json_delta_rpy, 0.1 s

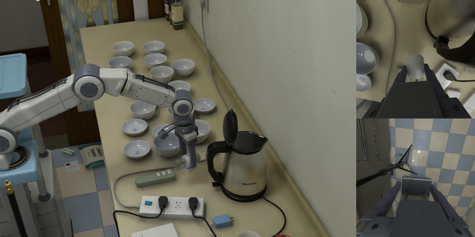R 607 51 178, 0 0 -100, 0 -100 0, 80. L 345 766 106, -3 7 -100, 94 33 0, 44. Camera 1640 455 1199, -80 17 -57, 24 97 -4

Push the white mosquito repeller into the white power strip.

{"left": {"position": {"x": 17.7, "y": -9.3, "z": -0.2}, "rotation": {"roll": -0.2, "pitch": -0.4, "yaw": 7.7}, "grip": 0.43}}
